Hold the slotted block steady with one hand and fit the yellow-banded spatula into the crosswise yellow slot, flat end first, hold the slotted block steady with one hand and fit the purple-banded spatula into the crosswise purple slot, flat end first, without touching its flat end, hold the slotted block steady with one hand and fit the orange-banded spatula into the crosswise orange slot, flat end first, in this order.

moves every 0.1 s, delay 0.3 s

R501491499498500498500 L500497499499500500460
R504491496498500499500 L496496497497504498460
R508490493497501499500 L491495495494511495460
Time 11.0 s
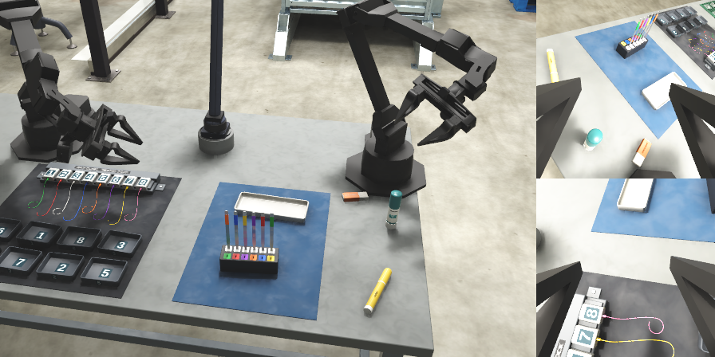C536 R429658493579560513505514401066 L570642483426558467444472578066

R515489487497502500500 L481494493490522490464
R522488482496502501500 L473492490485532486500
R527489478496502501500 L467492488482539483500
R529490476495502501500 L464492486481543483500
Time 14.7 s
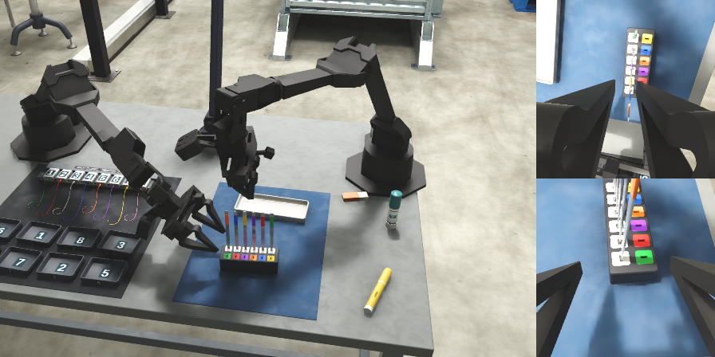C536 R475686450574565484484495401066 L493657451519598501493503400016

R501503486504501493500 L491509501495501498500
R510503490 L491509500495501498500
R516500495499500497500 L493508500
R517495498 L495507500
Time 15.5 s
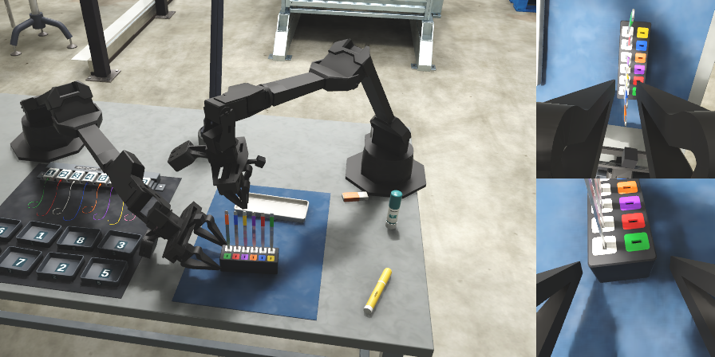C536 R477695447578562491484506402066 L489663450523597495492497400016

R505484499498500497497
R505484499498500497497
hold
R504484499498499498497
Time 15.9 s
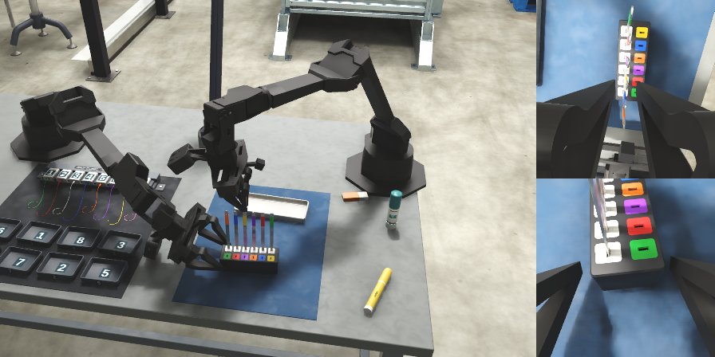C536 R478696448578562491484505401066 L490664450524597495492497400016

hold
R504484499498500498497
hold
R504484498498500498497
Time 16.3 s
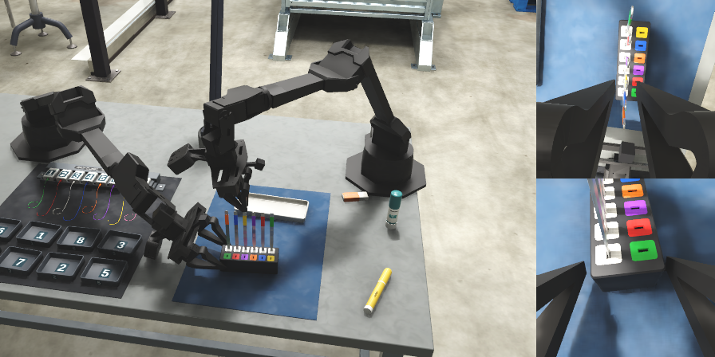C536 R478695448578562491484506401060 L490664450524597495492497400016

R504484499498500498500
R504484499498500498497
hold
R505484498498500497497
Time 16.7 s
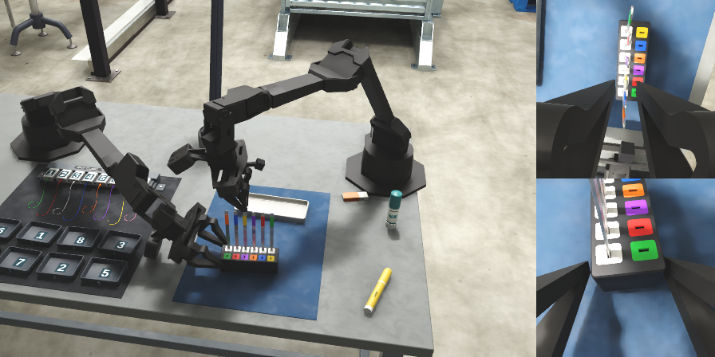C536 R478696448578562492485506401054 L490664450524597495492497400016

hold
R505484499498500497497
hold
R505484499498500498497
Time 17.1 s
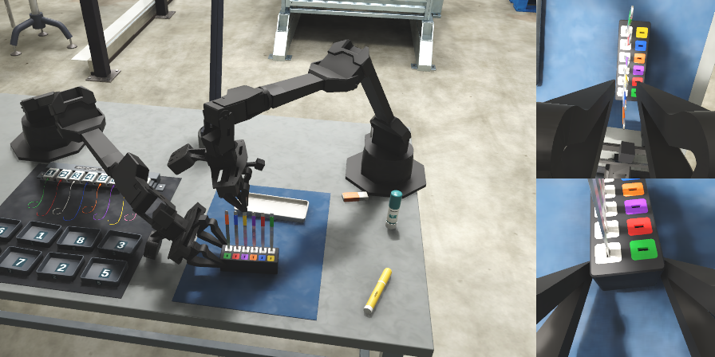C536 R478696448578562491485506401048 L490664450524597495492497400016

hold
R505484499498500498497
R505484499497500497497
R505484499497500497497
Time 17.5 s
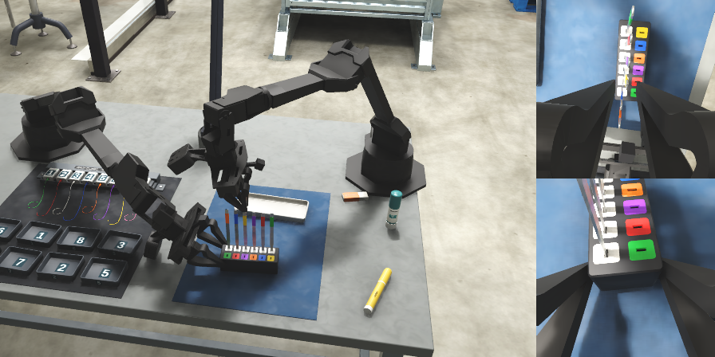C536 R478696448578562491485506401046 L490664450524597495492497400016

R505484499497500497497
R504484499498500498500
hold
hold
R504484499498500498497
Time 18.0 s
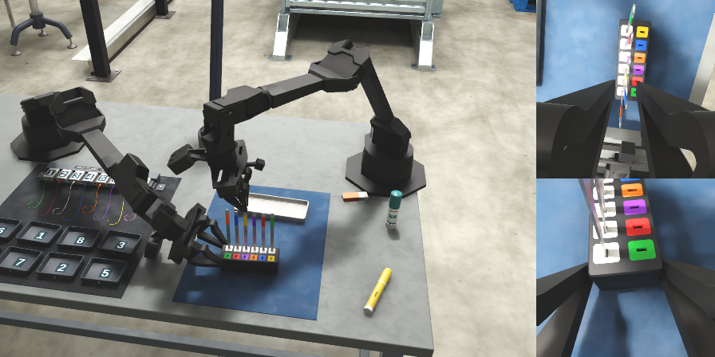C536 R478696448578562491484506401046 L490664450524597495492497400016

R504484499498500498497 L499492502498501503500
R504484499498500498497 L500490503497501504500
R504484499498500498497 L500492503497502505500
R504484499498500498497 L500492503
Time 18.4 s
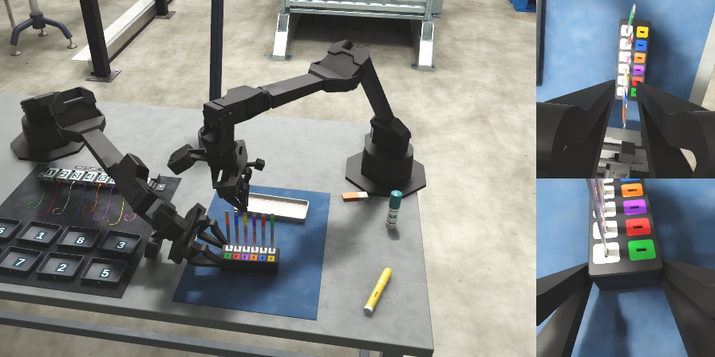C536 R478696448578562491484506401046 L490665450524597495492497400016

R504484499498500498497 L499494502
R504484499498500498497 L499495501498501504500
R504484499498500498497 L498491501
R504484499498500498497
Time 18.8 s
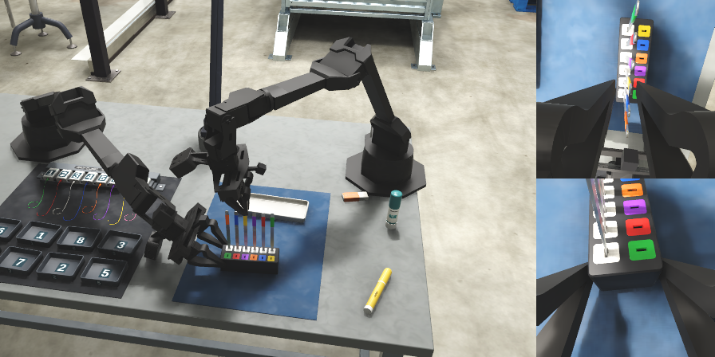C536 R478696448578562491484506401046 L490668451523597494490496401016

R504484499498500498497
R504484499498500498497 L499485500498500503484
R504484499498500498497
R504484499498500498497
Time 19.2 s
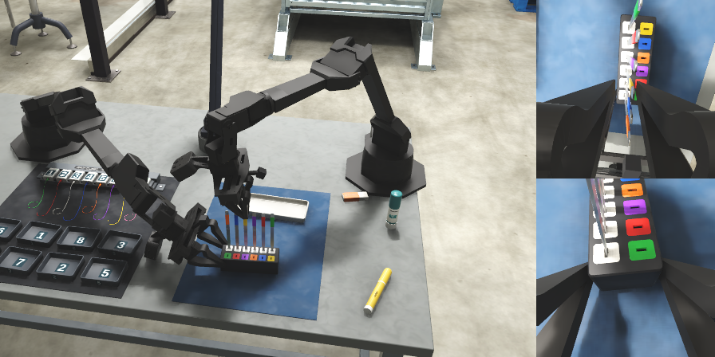C536 R478696448578562491484506401046 L490669451522597494490497401016

R504484499498500498497
hold
R504484499498500498497
R504484499498500498497
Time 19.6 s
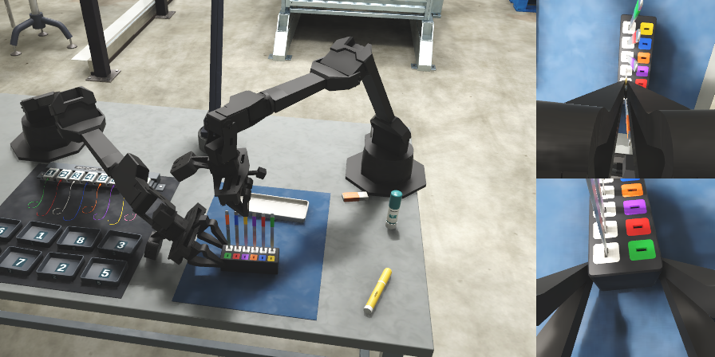C536 R478696448578562491484506401046 L490669451522597494490497401001

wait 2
R504484499498500498497 L499483498
R504484499498500498497 L499480497498500502500
L499472496
L499467495
R504484499498500498497 L499467496
R504484499498500498497 L500470496498502501500
R504484499498500498497 L502474493499509501500
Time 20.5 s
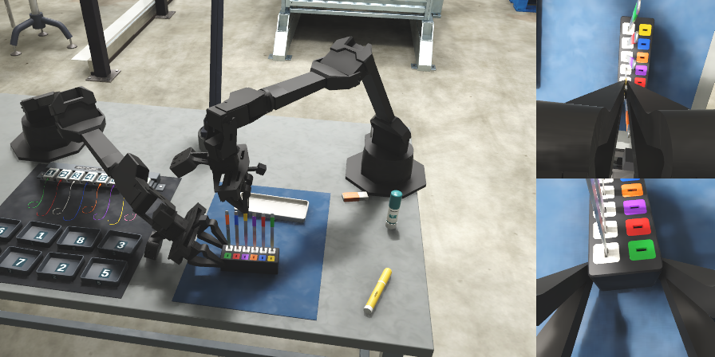C536 R478696448578562491484506401046 L490665451522597494490496401001

R504484499498500498497 L505477490499519501500
L509481487499532501500
L513483484499542500500
L517482486499549500500
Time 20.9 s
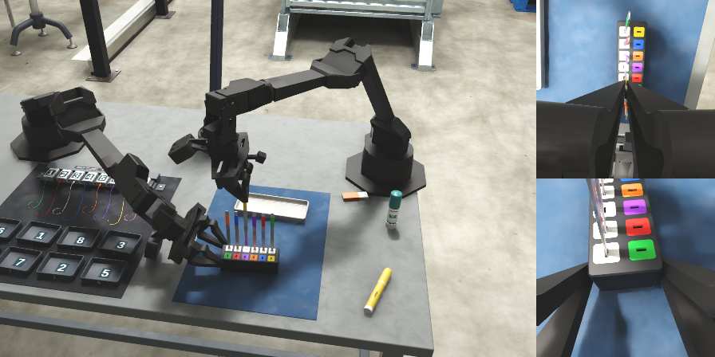C536 R478696448578562491484506401046 L490659449522597493476498403001

L520481489498552500500
L522482493498553501500
R504484499498500498497 L524483495499553501500
R504484499498500498497 L524485496499553501500
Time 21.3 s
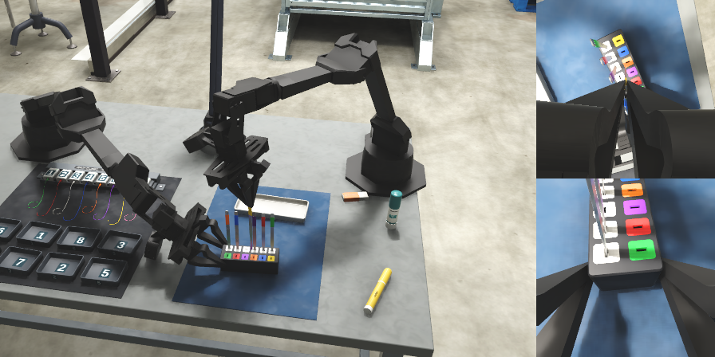C536 R478696448578562491484506401046 L494659446519597485433502426001

R504484499498500498497 L523487497499551501500
R504484499498500498497 L517490498499544501500
R504484499498500498497 L511492499498535501500
L506492500498521502500
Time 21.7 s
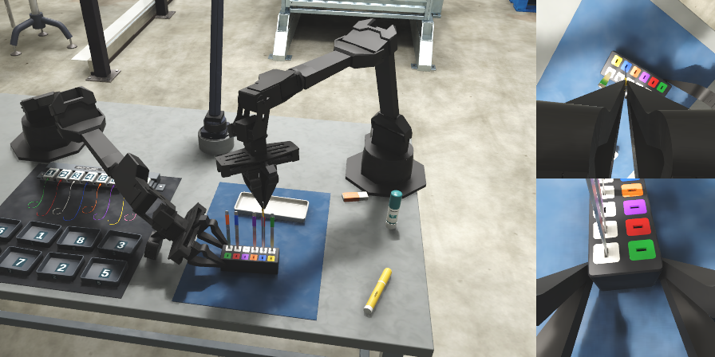C536 R478696448578562491484506401046 L501659445510597479402505479001

hold
hold
R504484499498500498497 L501486499497501503500
hold
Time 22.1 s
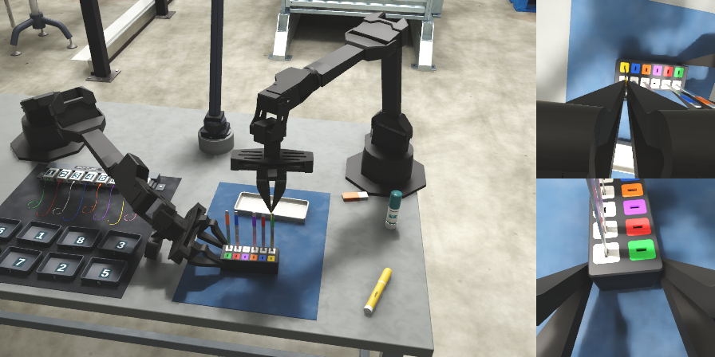C536 R478696448578562491484506401046 L503661445504597478401506509001

R504484499498500498497
R504484499498500498497 L501490500498501502500
R504484499498500498497 L500494501
L500494501
L500492500498500502500
R504484499498500498497 L499490500
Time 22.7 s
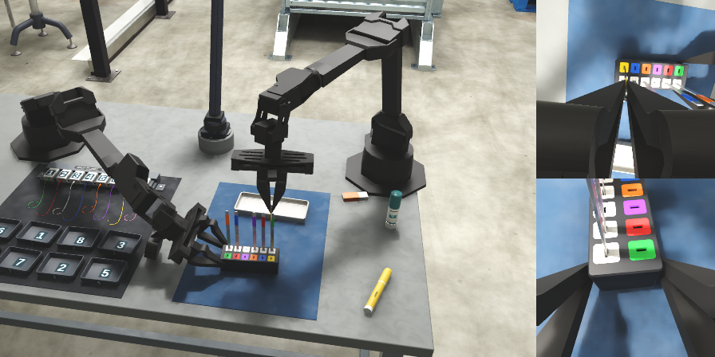C536 R478696448578562491484506401046 L503661445504597478401506510001

R504484499498500498497
L499490500
R504484499498500498497 L500494500
R504484499498500498497 L500497501498501502500
R504484499498500498497 L500497501
hold
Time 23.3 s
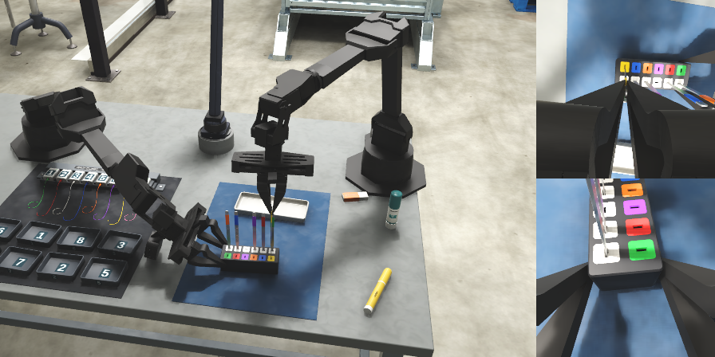C536 R478696448578562491484506401046 L503662445504598478401506511001

hold
hold
R504484499498500498497 L500496499499500501500
R504484499498500498497 L501503498500500501500
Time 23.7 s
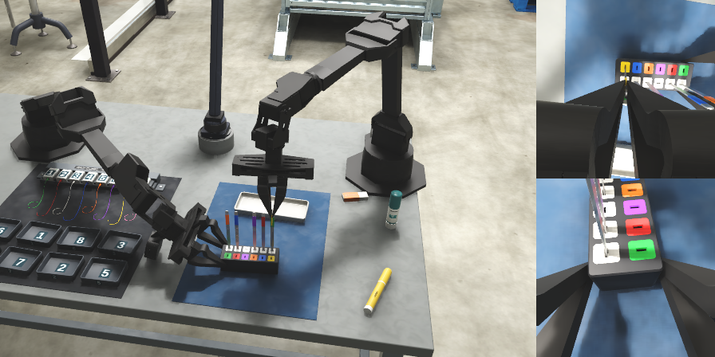C536 R478696448578562491484506401046 L504664445504598478401506511001

R504484499498500498497 L501508498
R504484499498500498497 L501511497501500501500
R504484499498500498497 L501510497
R504484499498500498497 L501508496500500500500
R504484499498500498497
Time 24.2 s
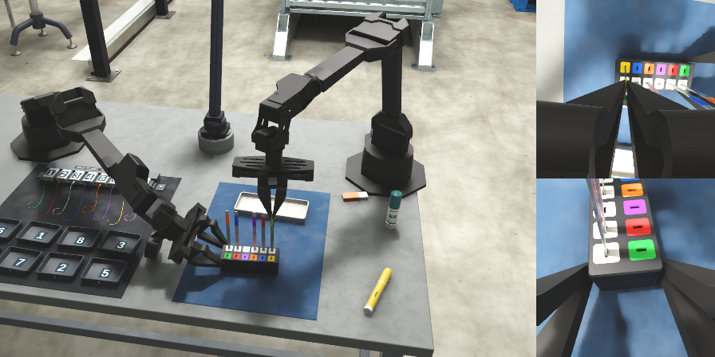C536 R478696448578562491484506401046 L504666445504598479401506511001

R504484499498500498497
hold
R504484499498500498497
R504484499498500498497 L501498497499500500510
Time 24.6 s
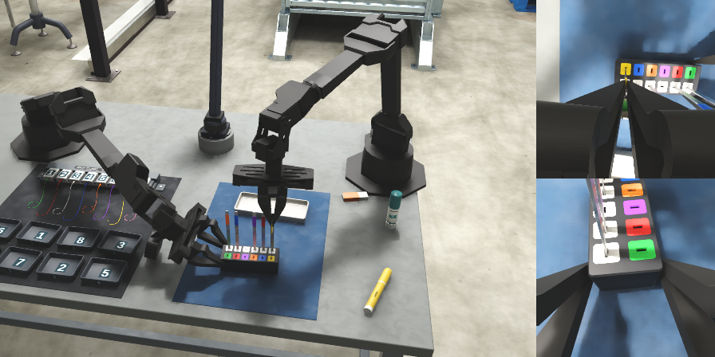C536 R478696448578562491484506401046 L504670445504598480401506511001

L501497497499500500508
hold
hold
hold
hold
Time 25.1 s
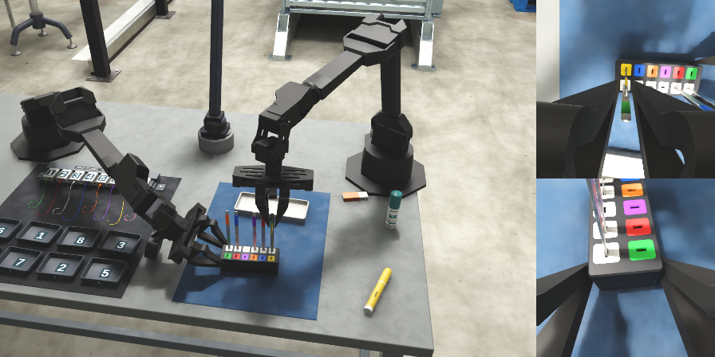C536 R478696448578562491484506401046 L504670445504598480401507512008

hold
L499487497499499501500
L497478497499498502500
L494469498498492503500
L491465500497485503508
L489468503495471504500
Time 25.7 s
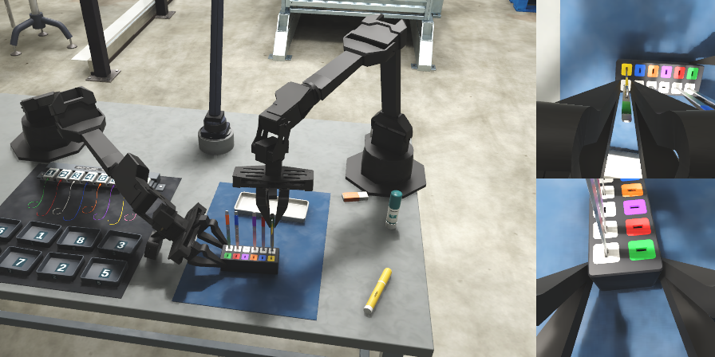C536 R478696448578562491484506401046 L504670445505598480401507511008

L485475506495459504500
L483484507495451504500
L483489507495447504500
L483491506495446503500
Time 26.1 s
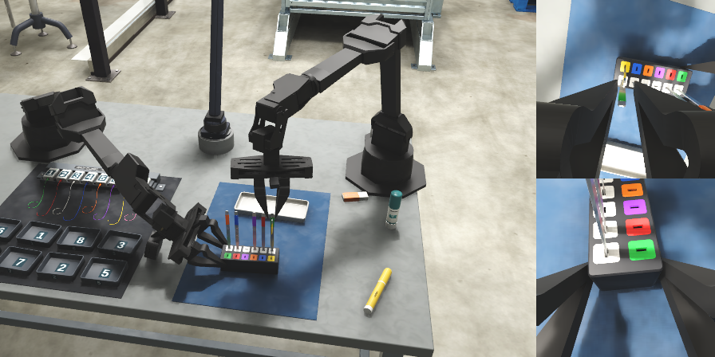C536 R478696448578562491484506401046 L502662445507598480401505489016

L483492506496446504500
L483493507496446504500
L485493506496447504500
L489496504497454503500
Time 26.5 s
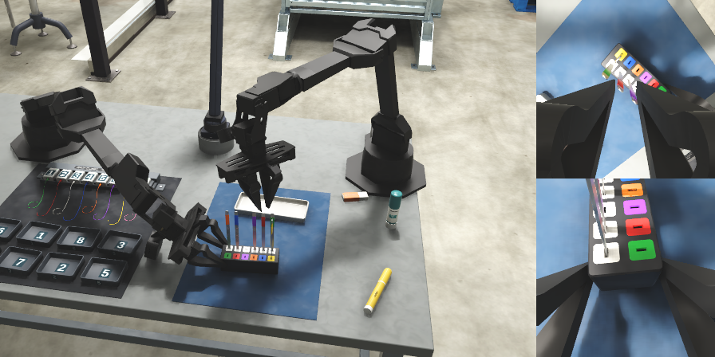C536 R478696448578562491484506401046 L498661448516597484426501433016

L494499501497464503500
L497499499498478502500
L499496497498489502500
hold
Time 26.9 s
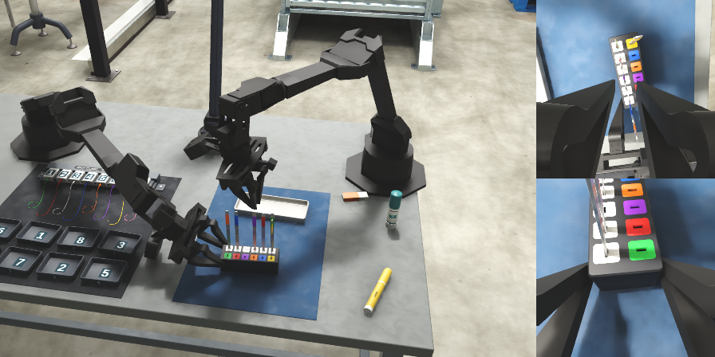C536 R478696448578562491484506401046 L494662450522597493479497402016

hold
L500491498497498503500
R504484499498500498497 L500491500496497504500
R504484499498500498497 L501496501
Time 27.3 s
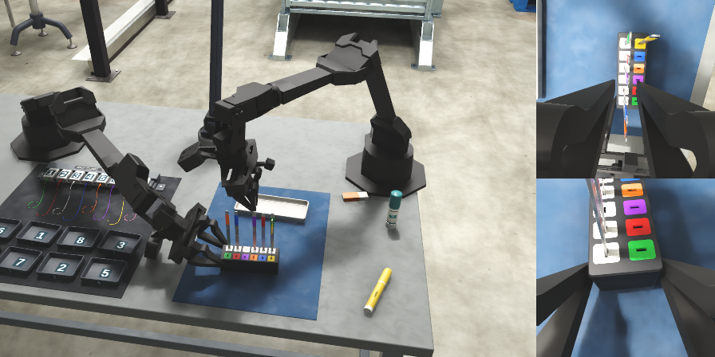C536 R478696448578562491484506401046 L494663450523597494488497401016

R504484499498500498497 L501498502
R504484499498500498497 L500497501
R504484499498500498497 L499496501
R504484499498500498497
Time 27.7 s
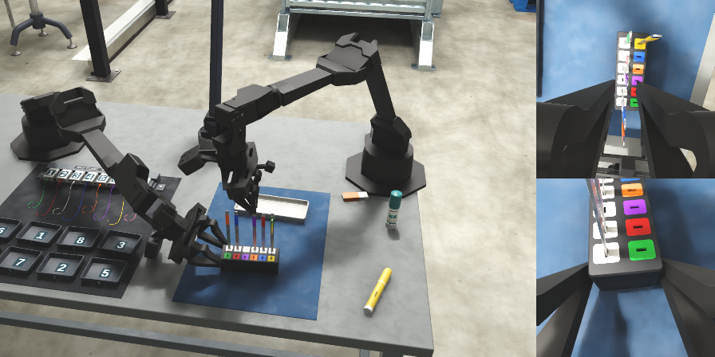C536 R478696448578562491484506401046 L494667450523597494490496401016

R504484499498500498497
R504484499498500498497
L499485500497500504484
hold
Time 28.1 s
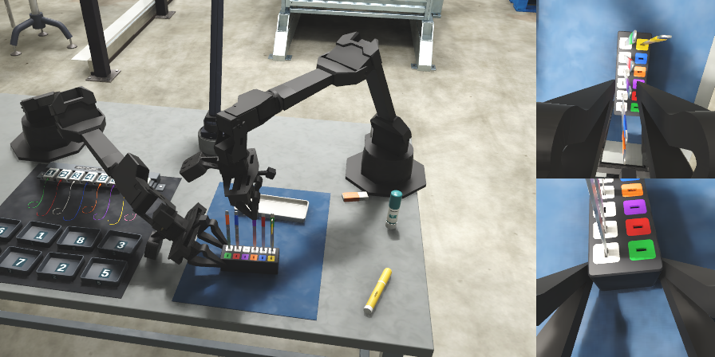C536 R478696448578562491484506401046 L494669450523597494490496401016

hold
hold
hold
hold
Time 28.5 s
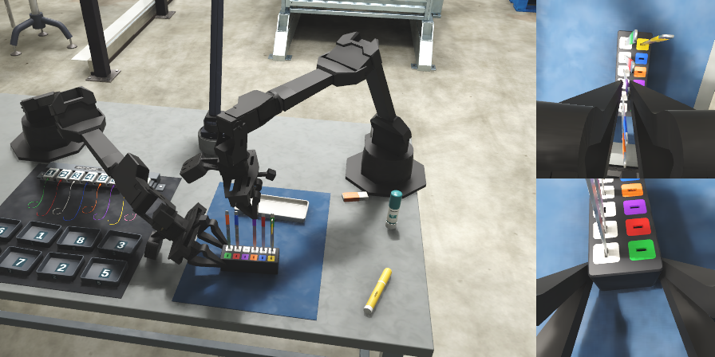C536 R478696448578562491484506401046 L494670450522597493490496401001

R504484499498500498497 L498478499
R504484499498500498497 L498471499497500504500
L498464498
L498459498
L499458498
L499459498496502504500
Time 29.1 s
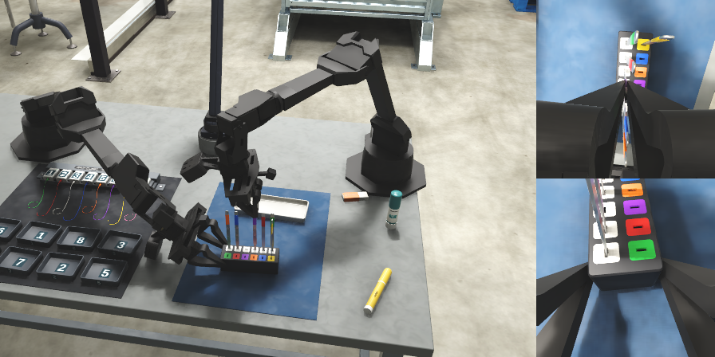C536 R478696448578562491484506401046 L494668450523597494490496401001

R504484499498500498497 L498464495496510504500
L497469492496519503500
L496474490498533502500
L495478490499544501500
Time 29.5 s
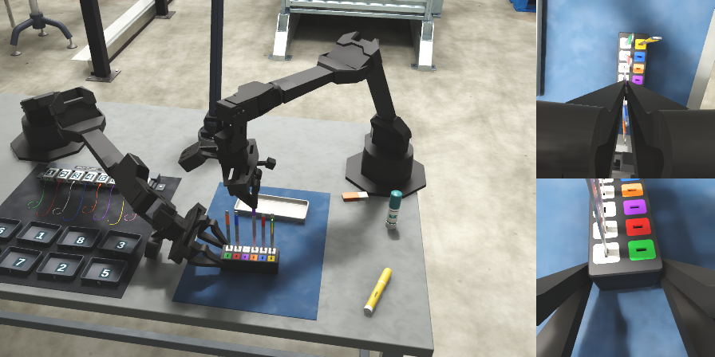C536 R478696448578562491484506401046 L494662450522597494489496401001

R504484499498500498497 L494480491499551500500
R504484499498500498497 L493480494498553501500
R504484499498500498497 L493481498499554501500
R504484499498500498497 L492482501499555501500
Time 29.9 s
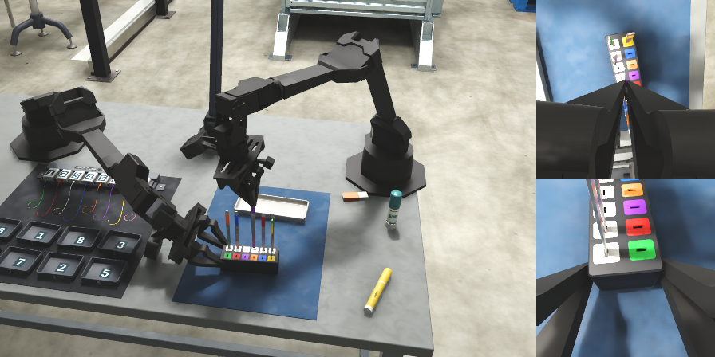C536 R478696448578562491484506401046 L493660446519597487446499416001

R504484499498500498497 L494483501499554501500
L495485499499552501500
R504484499498500498497 L497487498499544501500
L500490497499535501500
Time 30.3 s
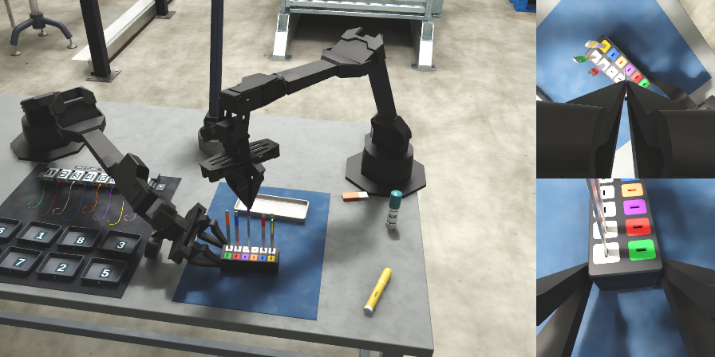C536 R478696448578562491484506401046 L491659446512597481410503457001

L502489497498521502500
R504484499498500498497
R504484499498500498497
R504484499498500498497
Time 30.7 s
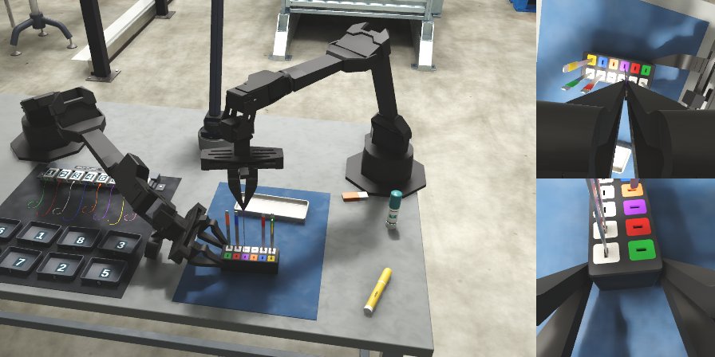C536 R478696448578562491484506401046 L490661445504598479400506506001

L501484500
R504484499498500498497 L500489501498500503500
R504484499498500498497 L499494501499500503500
L498494501
R504484499498500498497
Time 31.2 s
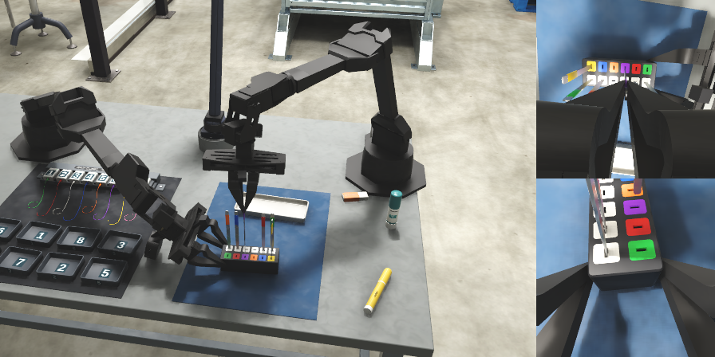C536 R478696448578562491484506401046 L490661445503598479401506511001

R504484499498500498497
R504484499498500498497 L500490500498500502500
hold
L500490500
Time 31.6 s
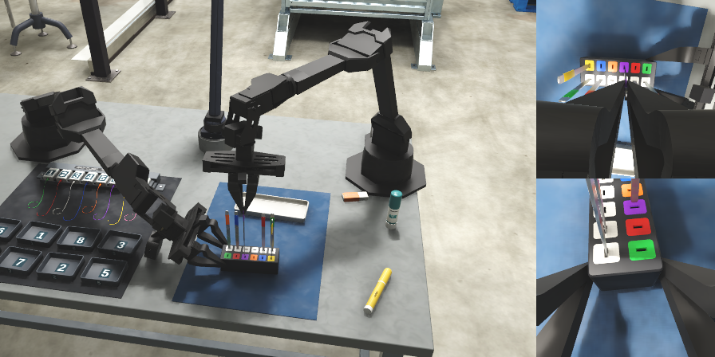C536 R478696448578562491484506401046 L490663446502598479401505511001

R504484499498500498497 L500491500
R504484499498500498497 L500492500
R504484499498500498497 L501494500
R504484499498500498497 L501496500498500501500
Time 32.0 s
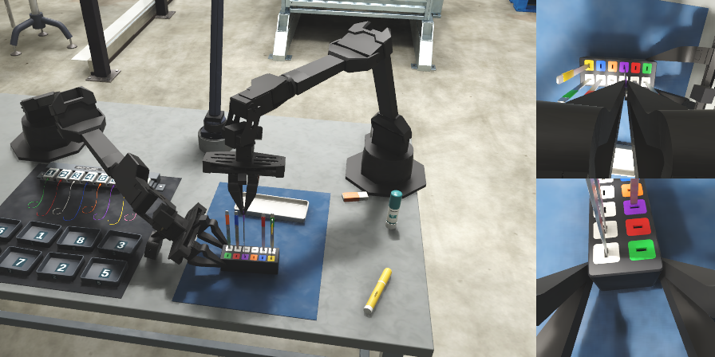C536 R478696448578562491484506401046 L490663446503598480401505511001

L501495500
L500493500498500502500
hold
R504484499498500498497
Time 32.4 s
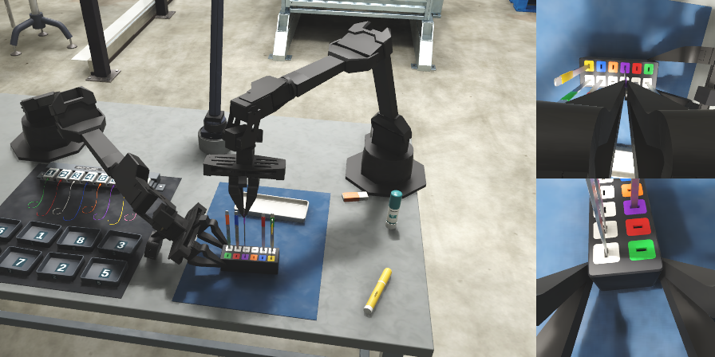C536 R478696448578562491484506401046 L490665446503598479401506511001

R504484499498500498497 L500490500498500502500
R504484499498500498497 L498492502497500502500
R504484499498500498497 L497496503
L496499503496500501500
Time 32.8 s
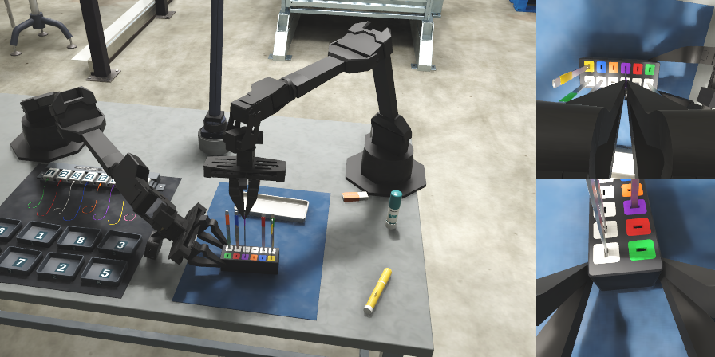C536 R478696448578562491484506401046 L490666446503598479401506511001

L496500503496500502500
L497500503
L498499502
L498496501
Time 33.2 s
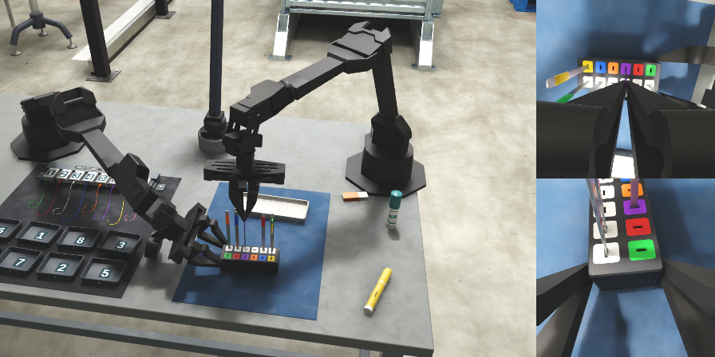C536 R478696448578562491484506401046 L490668446504597478401506511001

L498493501
R504484499498500498497
R504484499498500498497
R504484499498500498497
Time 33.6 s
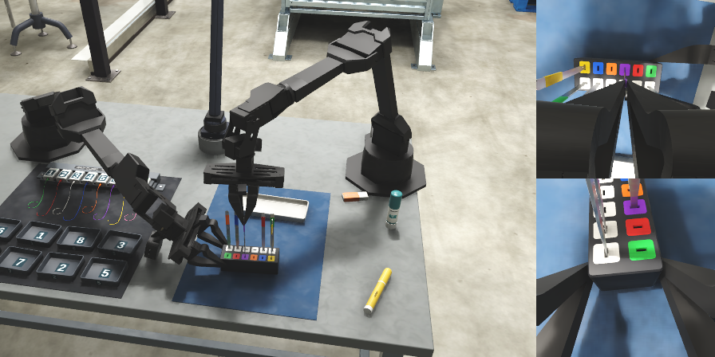C536 R478696448578562491484506401046 L490670446503597477401506511001

R504484499498500498497
hold
hold
L499492501498500501510
L499492501498500501508
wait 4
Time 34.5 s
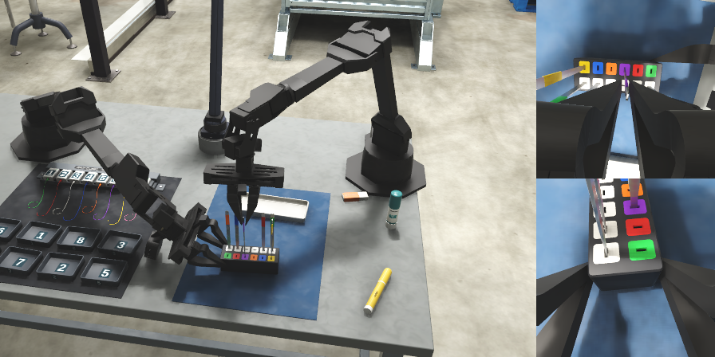C536 R478696448578562491484506401046 L490670446503597476401506511008

L496482501499499503500
L494473501499497504500
L492465501498492504500
L491463501498484505508
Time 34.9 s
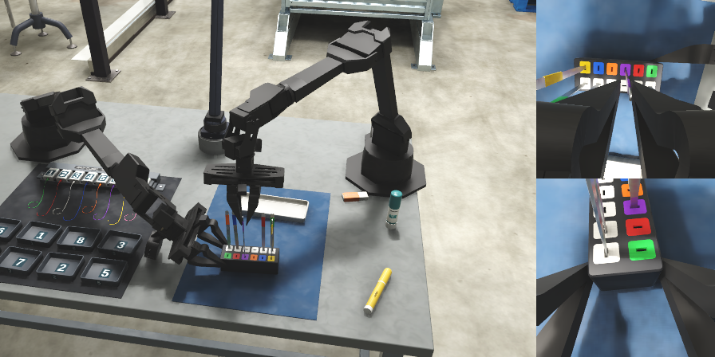C536 R478696448578562491484506401046 L490670446504597476401506511008

L489469503498471506500
L486478504499459506500
L484486506500451507500
L483489507501447507500
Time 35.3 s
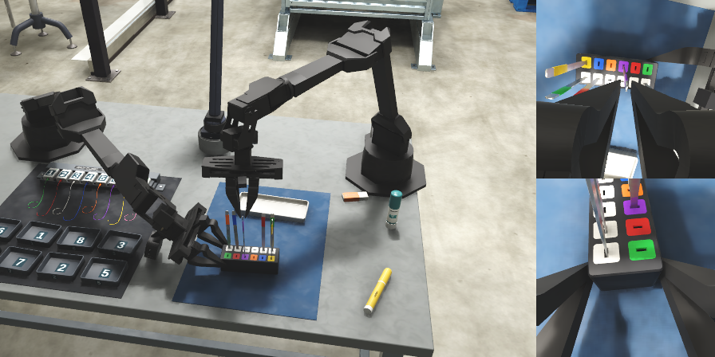C536 R478696448578562491484506401046 L489663447504597477400504499008

L483491508501446508500
L484491507501446507500
L486492505500446507500
L488493503500447507500
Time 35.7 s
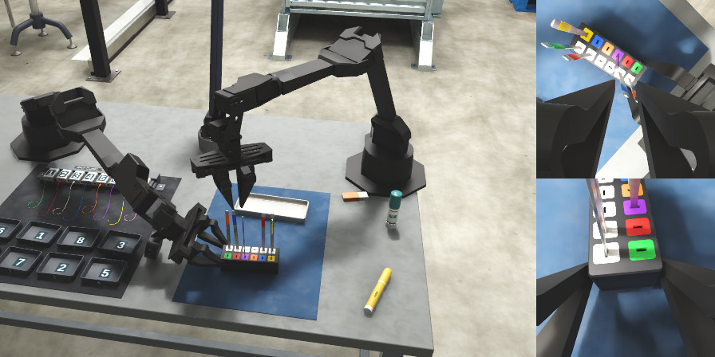C536 R478696448578562491484506401046 L485661449510598483416499445016

L491497502500454506500
L495502502501465505500
L498501500500478504500
hold
